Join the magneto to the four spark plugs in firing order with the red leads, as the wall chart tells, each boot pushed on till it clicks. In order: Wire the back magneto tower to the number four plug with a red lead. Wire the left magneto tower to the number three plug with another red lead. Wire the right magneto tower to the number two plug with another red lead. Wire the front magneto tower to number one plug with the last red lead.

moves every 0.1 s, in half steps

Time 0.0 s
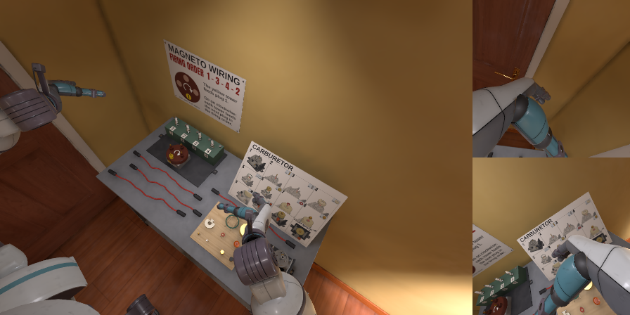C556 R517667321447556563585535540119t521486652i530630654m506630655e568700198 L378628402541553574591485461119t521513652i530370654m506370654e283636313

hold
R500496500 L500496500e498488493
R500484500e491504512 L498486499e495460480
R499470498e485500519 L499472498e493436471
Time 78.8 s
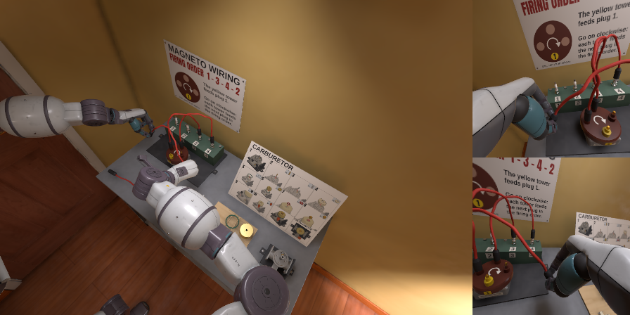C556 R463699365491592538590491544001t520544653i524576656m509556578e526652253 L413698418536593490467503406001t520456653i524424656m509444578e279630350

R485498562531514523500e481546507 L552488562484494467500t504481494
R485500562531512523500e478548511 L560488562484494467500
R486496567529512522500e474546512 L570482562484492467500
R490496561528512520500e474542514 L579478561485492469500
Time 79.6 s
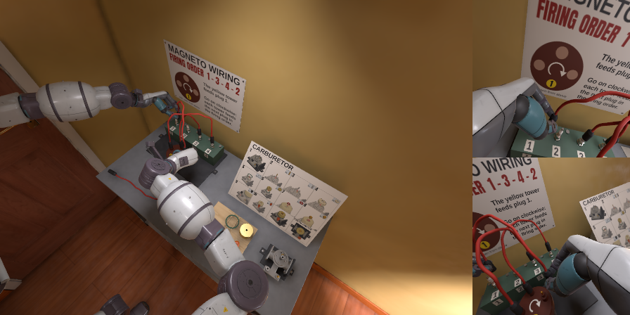C556 R457696390478569569596504527001t520545653i524576656m509556578e516667258 L443688440570568477474495404001t520456653i524424656m509444578e302632364

R499498512507502504500t503516495i503483495 L526496511
R499498502t502510497i502488497 L506500502
Rt502509498i501490497 Lt503487496i502514496
Ri501490497 Lt503491497i502509497
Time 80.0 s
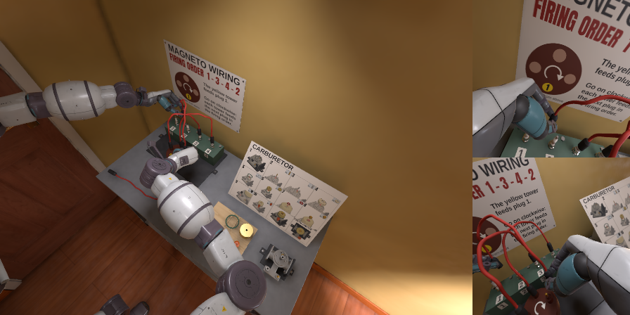C556 R457696392477566572596505526001t521544653i523576656m509556578e516668258 L447687442572566478475495403001t520456653i524424656m509444578e305633366

hold
Li501509497
R500502500 L500502500
R500502500
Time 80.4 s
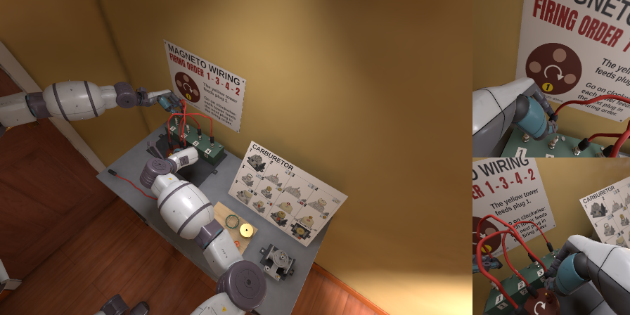C556 R457696392477566572596505526001t521544654i524576656m509556578e516668258 L447687442572566478475495403002t520456653i523424655m509444578e305633366

hold
hold
R486504507501500496500 L510504486502500499500
R472508511502500494500 L518506472
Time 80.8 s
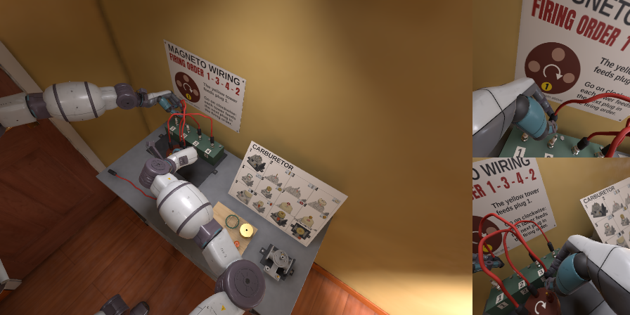C556 R456697392478566572596503526001t521544654i524576656m509556578e515668259 L448688440572566478474496403002t520456653i523424655m509444578e305633365

R463514515502500494500t502511497i502490497 L520510464504500499500t503490497i502511497
R470514513502500494500t501510497e477504523 L517512469t502491498i501510498
R480518507e486504515 L512518478e502498501
R493518504e493506504 L506520491
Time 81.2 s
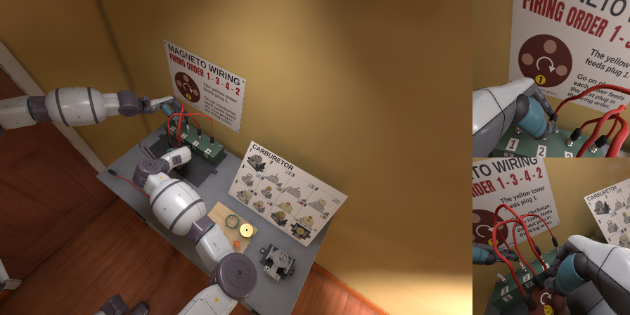C556 R450700394480566572596500526001t521544654i524576656m509556578e511670263 L451691435572566480475498403002t520457653i523424656m509444578e305633365

R502520501e496508499 L502516499
R502514501 L500516500
R500512500 L498514499
R498510499 L498512499
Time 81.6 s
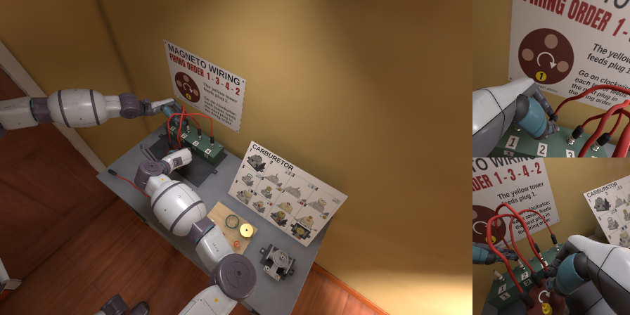C556 R450703395480566572596500526001t521544654i524576656m509556578e510671263 L451694434572566479475498403002t520457653i523424656m509444578e306634366

R500506500
hold
hold
hold
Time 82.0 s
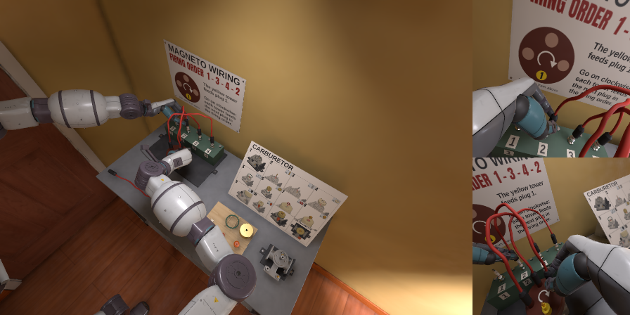C556 R451703395480566572596500526001t521544654i524576656m509556578e510672262 L451694434572566479475498403002t520457653i523424656m509444578e306634366

hold
hold
R498498499
L500498500
hold
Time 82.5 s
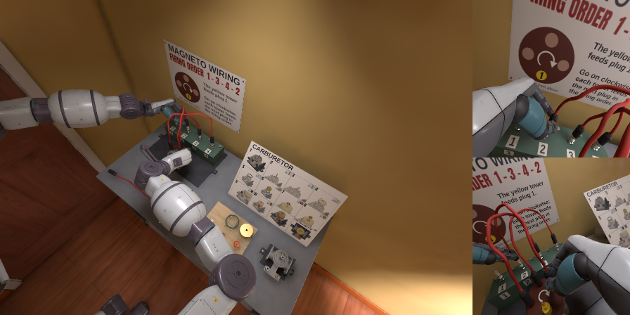C556 R450703395480566572596500526001t521544654i524576656m509556578e510672263 L451694434572566479475498403002t520457653i523424656m509444578e306634366

hold
hold
R500508500t502514495i502487496 L501508498t503486496i502513496m500500501
R499518502t502516495i502485496 L501518498t503485495i502515495
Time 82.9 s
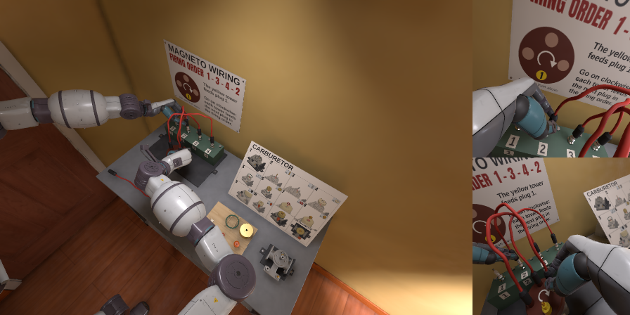C556 R450704395480566572596500526001t521544653i524576656m509556578e510672262 L451695434572566479475498403002t520456653i524424656m509444579e306634366

R499526502i502485495 L502526499t503485495
R499526504e496508501 L502528499t504483495i503516495
R499526504t502516495i502483495e496506501 L502530499t504481493i503520493
R498528506500500500500t502519493i503480493e494508500 L502532499t504478492i504522492
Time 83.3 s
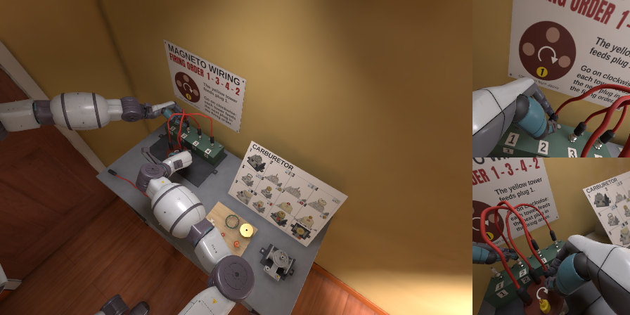C556 R450707395480566573597500526000t522546653i524576656m509556578e509674262 L451697434573566480475499403001t520455653i524424656m509444579e307635366

R498526506t502522492i504477492 L504530499499500502500t504475491i504525491
Rt501524491i504474490 Lt504473490i504529489m500500499
Rt501526490i504471489 Lt505471488i505532486
Rt502528488i506468487
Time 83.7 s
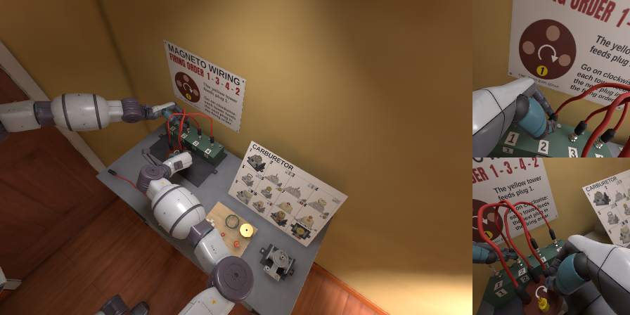C556 R450709395481565573597500526000t522547653i524576655m509556578e509674262 L451698434573566480475499403000t520455652i524425655m509444578e307636366

hold
Rt502528488
L502520501
R498506506 L502510499
R499500504 L502502499
R499496504 L502496499
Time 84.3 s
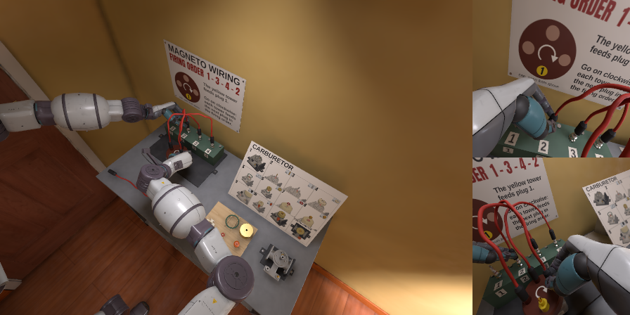C556 R450709395480566573597500526000t522547653i524575655m509556578e509674262 L451698434572566480475498403000t519455653i524425655m509444578e307636366

R498494501 L502492499
R498492501 L502492499
hold
hold
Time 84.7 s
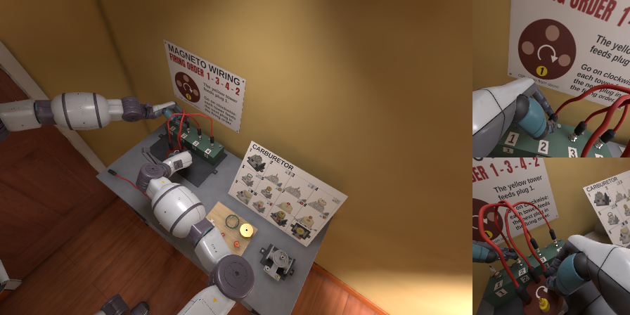C556 R450708395480566572597500526000t520547652i524576655m509556578e509674262 L451698434572566480475498403000t518455652i524425655m509444578e306636366

hold
Rt502514495i503483495 Lt503485495i503517495
Rt501500500i500499500 Lt501500500i500501500
Rt500499500i500501500 Lt500501500i500499500
hold
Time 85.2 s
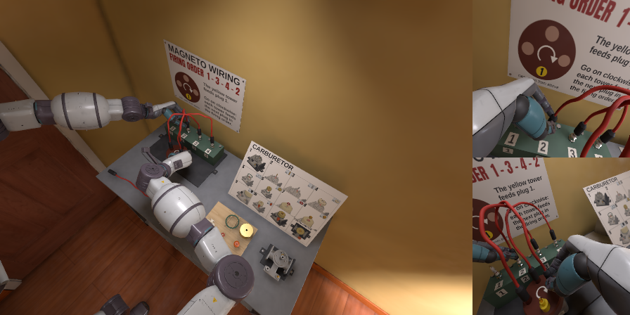C556 R450708395480566572597500526001t520545653i523578656m509556578e509674262 L452697434572566480475498403003t517457653i523423656m509444578e306635366

Rt501500499i500500499 Lt501500500
R500500500t501499500 Lt501500500i500500499
Rt501495500i500503499m500500501 Lt502505500i500496499m500500501
Rt501489500i499506499m500500502 Lt503510500i499493499m500500502
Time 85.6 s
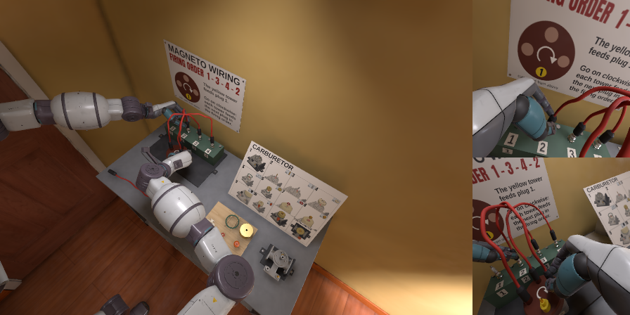C556 R450708395480566573596500526004t520543653i523579655m509556579e509674262 L452697434572566480475498403006t518459653i523421655m509444578e307635366

Rt501490500i499506499m500499509 Lt503510500m500502509
Rt501494501i500502500m500500507 Lt502505500i500499500m499501510
R507500488i500499501m500500508 L488496507t501501500m499501509
R520498466i500498500m500500503e528496474 L466486520m500500503
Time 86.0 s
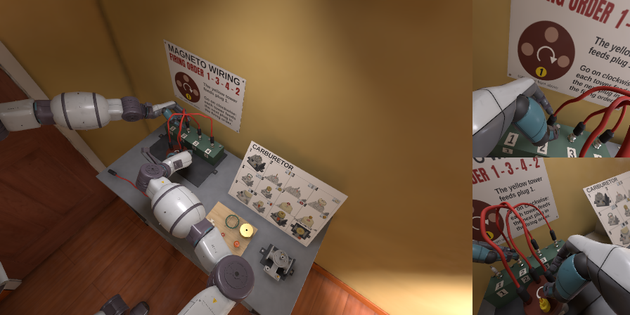C556 R450708394480566573596500526016t521533653i523584655m509555587e509674261 L451697434572566480475498403016t521467653i523417655m508446589e306635366

R527496445497498497500i500498500m500500503e540488465 L439476527m500500503
R524494434488494491500m500500503e542478466 L416472527503502505500m500500503
R516494434481490485500e538468475 L406480510505502512500
R506494439475488479500m500500502e530458487 L405494485509502521500
